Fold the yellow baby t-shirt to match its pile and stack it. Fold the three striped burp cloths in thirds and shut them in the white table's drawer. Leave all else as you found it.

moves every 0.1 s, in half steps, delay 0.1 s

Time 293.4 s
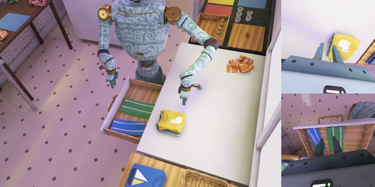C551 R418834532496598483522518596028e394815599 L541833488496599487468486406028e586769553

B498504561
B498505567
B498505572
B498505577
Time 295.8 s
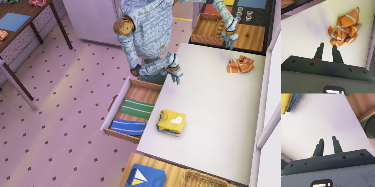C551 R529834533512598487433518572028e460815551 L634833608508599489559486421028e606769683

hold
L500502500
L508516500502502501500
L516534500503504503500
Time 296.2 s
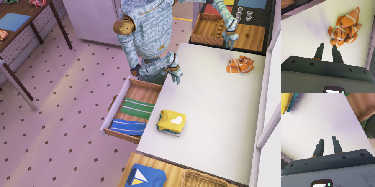C551 R529834533512598487433518572028e460815551 L634833608508599489559486421028e606769683

L525550499505504504500
L530560498505506504500
L527562499507508504500
L523560500507508504500
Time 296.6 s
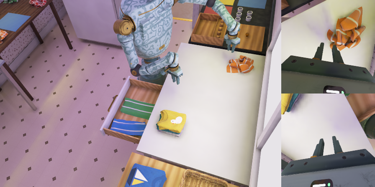C551 R529834533512598487433518572028e460815551 L640845608504600493556492418028e605776675

L516556500506506502500
L511552499504504501500
L508546500502504501500
L506540500502504499500
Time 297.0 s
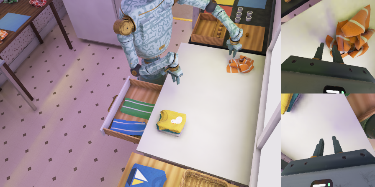C551 R529834533512598487433518572028e460815551 L643855608502600496553496415028e604780669

L504530501
L502520501502502501500
L500508500
hold
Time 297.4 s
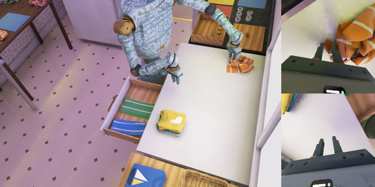C551 R529834533512598487433518572028e460815551 L644862608501600498551498414028e602783665

hold
hold
L500508500
L500514500
L499518502499500498500
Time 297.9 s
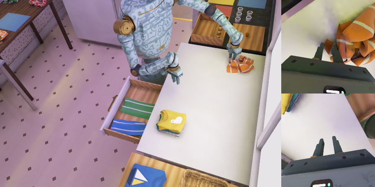C551 R529834533512598487433518572028e460815551 L644863608501600498551498414028e602783664

L500514500
L500508500
L498502499
hold
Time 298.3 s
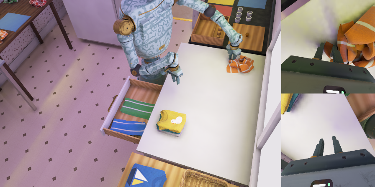C551 R529834533512598487433518572028e460815551 L644866608502600498551497414028e601784663

L499500502
hold
L500502500
hold
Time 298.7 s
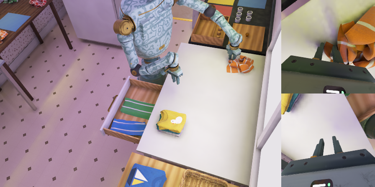C551 R529834533512598487433518572028e460815551 L644867608502600498551497414028e601784663

L500504500
hold
hold
L500502500
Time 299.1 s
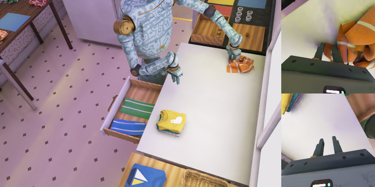C551 R529834533512598487433518572028e460815551 L644867608502600498551497414028e601785663

L500502500500500500497
hold
L499502502500500500497
hold
L499502502500500500497
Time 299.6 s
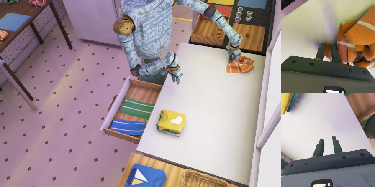C551 R529834533512598487433518572028e460815551 L644867608502600497551497414022e601785663

L499504502
L499504502500500500497
hold
L498504501502500501497
